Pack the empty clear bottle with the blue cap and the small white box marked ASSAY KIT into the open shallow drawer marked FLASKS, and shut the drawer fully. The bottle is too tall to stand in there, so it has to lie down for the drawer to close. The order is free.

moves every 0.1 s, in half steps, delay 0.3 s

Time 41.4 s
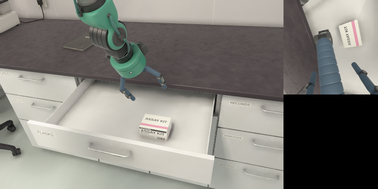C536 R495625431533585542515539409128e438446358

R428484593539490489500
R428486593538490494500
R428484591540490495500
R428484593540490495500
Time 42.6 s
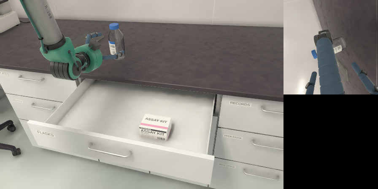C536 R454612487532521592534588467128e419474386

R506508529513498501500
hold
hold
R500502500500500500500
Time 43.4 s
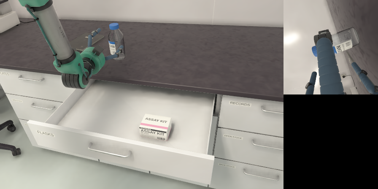C536 R452614503529500596535593489128e419492396

R521498552
R520498557
R518500557
R516498551
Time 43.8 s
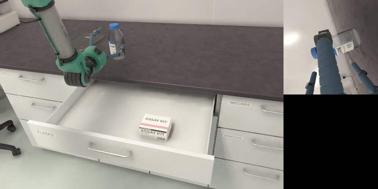C536 R454614507529500596535593490128e420493397

R514498542
R509498531
R506500521
R504500515
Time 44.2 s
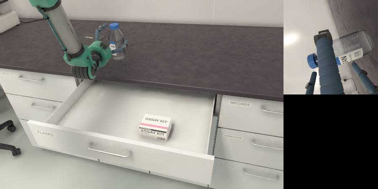C536 R458614519529500596535593490128e421497400

hold
hold
hold
hold
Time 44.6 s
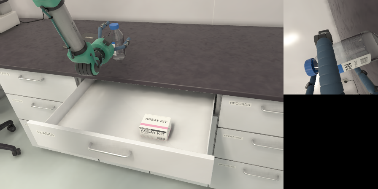C536 R460614525529500596535593489128e422498402

R500498500500502500460
R500498500500502500460
R500500500500500500460
hold
hold
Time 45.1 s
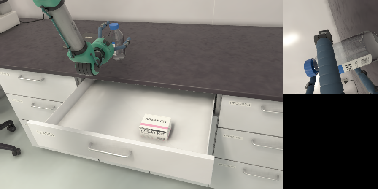C536 R460614525530500595535593489128e421498402

hold
hold
R500498500500500500461
hold
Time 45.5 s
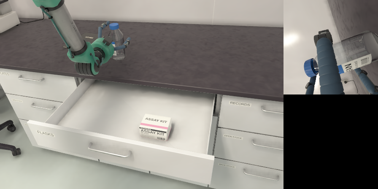C536 R460614525530500595535593489128e421498402

hold
hold
hold
hold
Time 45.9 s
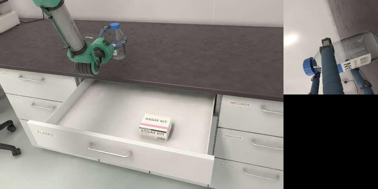C536 R460614525530500595535593489093e421498402

hold
hold
hold
hold
R500498500500500500504
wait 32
R499496498
R499482496
R498464492
R497450490
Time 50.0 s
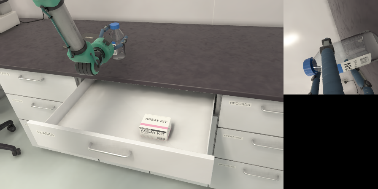C536 R460614525530500595535593489092e421498402

R497450490
R499466496
R499488498
hold
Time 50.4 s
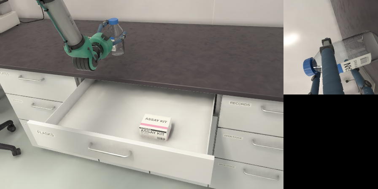C536 R459606523530500595535593489092e421493399

hold
hold
hold
hold
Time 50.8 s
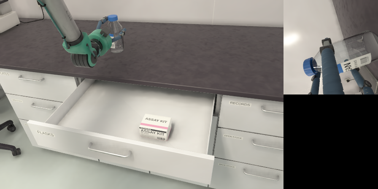C536 R459603523530500595535593489092e420489398

R499502482492500502500
R499504461480502503500
R500502440471502506500
R499506430465502510500
R499510423463502510500
R499510421463502508500
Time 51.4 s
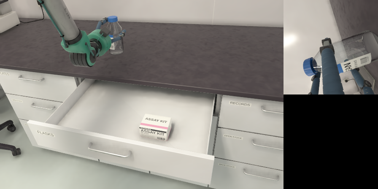C536 R459604519530506595533593483092e420485395

R497510422461502511500
R496508420460502511500
R496508420460502511500
R498510419461502511500
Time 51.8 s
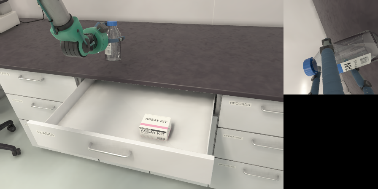C536 R459606504530531590527588460092e419467385

R498510418461502511500
R498510419461502511500
R498508419460502513500
R496510418460502513500
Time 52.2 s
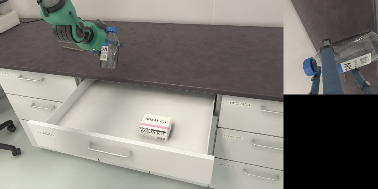C536 R458608487528557577520575438092e417453374

R496512420460502513500
R497518422462502513500
R499526423462502513500
R497536424463502515500
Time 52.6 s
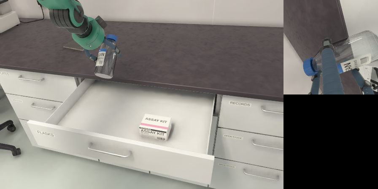C536 R457610470523578559513557419092e416443365

R499552428461502515500
R498566434463502515500
R499584444466502514500
R498598457470500512500
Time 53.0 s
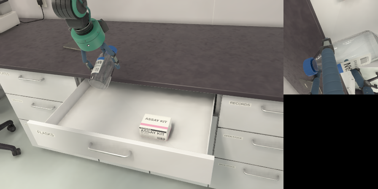C536 R456616453515592536508535407092e418440363

R499608473476500511500
R498608486481500507500
R500604494487500506500
R499598498490500503500
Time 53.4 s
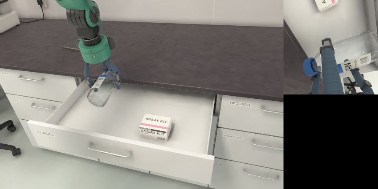C536 R456633441505599512504512401092e425449373

R499586498496500501500
R499570498
R499552498
R500536500500500500500
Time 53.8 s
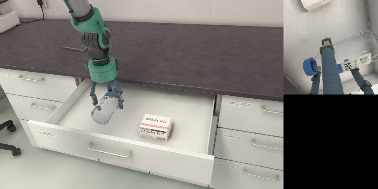C536 R456655439500600500504500400092e431467387

R500516500
R500504500
hold
hold
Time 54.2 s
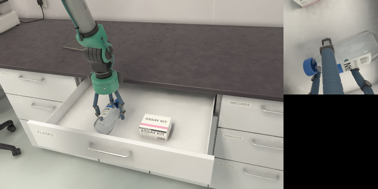C536 R455668439500600500504500400092e434477392

R500500500
R500504500
R501508502
R500510500
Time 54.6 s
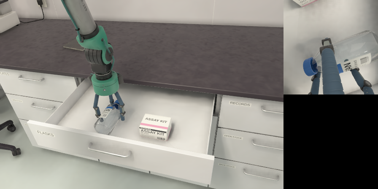C536 R455668439500600500504500400092e434478392

R500510500
R499510498
R500510500
R500500500
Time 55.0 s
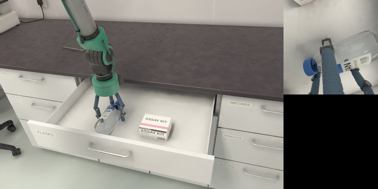C536 R455670439500600500504500400092e434479393

hold
R499498498
hold
hold
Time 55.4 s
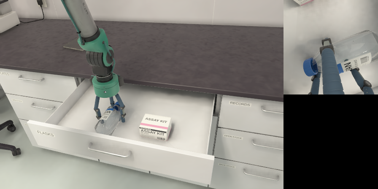C536 R456671440500600500504500400091e434480394

hold
R500500500500500500519
hold
hold
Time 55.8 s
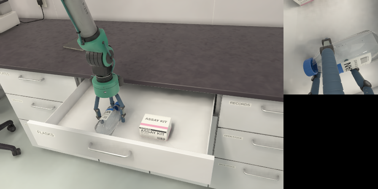C536 R456671439500600500504500400091e434480393

hold
hold
hold
hold
R500482500
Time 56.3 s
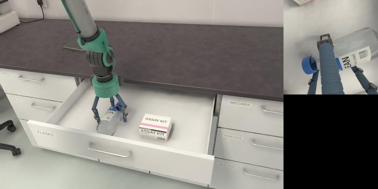C536 R456671439500600500504500400111e434480393

R500460500
R499430498502498499500
R499410498502496499500
R497396488505490496500
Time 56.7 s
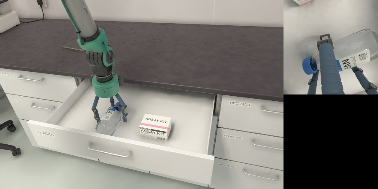C536 R455670439500600500504500400111e434479393

R496394478509484495460
R493408452510480493460
R492428427512478492460
R490458405512478490460
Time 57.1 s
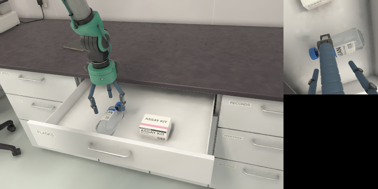C536 R455652438501600503508503400111e430464384

R491480394512482490460
R490496391511484489460
R490500391511486489460
R490500391509486487465
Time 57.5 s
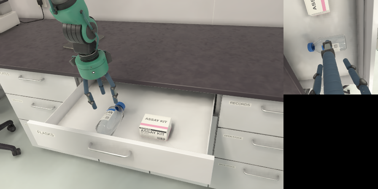C536 R454637424507599513524511403071e425447367

R494500390509488487500
R495500387508488485500
R492506390508488483500
R494524398507488481500
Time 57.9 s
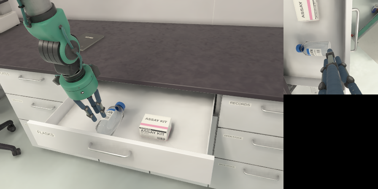C536 R451636401513597523536517408016e424442355

R495548408507486479500
R499578438506482478500
R499596467506482478500
R503594497505482482500
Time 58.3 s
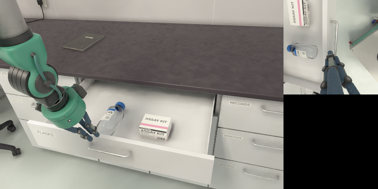C536 R449638378522593531546518413014e426443345

R507582517503484487500
R509556526502490491500
R509534531501494496500
R506514521
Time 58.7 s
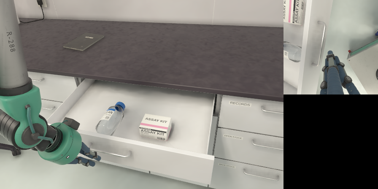C536 R449656370530587539559514421014e437465354

R505504511
hold
R500498500
hold
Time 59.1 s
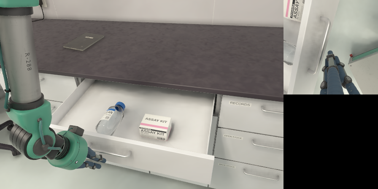C536 R451665375532586541564512424014e439475360

R502500506
R504500515
R508500527501498502500
R512498536
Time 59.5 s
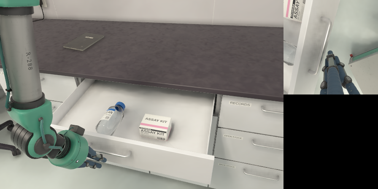C536 R451665376532586541564512424014e439475360

R517500547
R526498570502500499500
R531498587502498501500
R536496598
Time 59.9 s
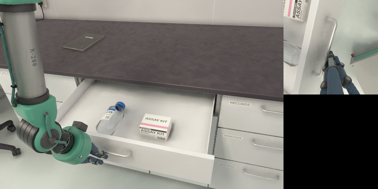C536 R452665380530586541565513425013e439474361

R537496604504498501500
R538494608505498503500
R538494606
R538492608
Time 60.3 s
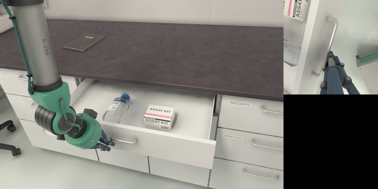C536 R458665397529586542565514426013e437474365

R538492608502500501500
R538492606504500501500
R538490606504500501500
R538490606504500501500
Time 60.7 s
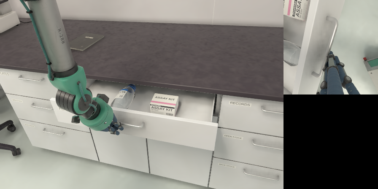C536 R465666417527586543566516426012e436475371

R537490604504498501500
R535490596
R530490585
R528488577
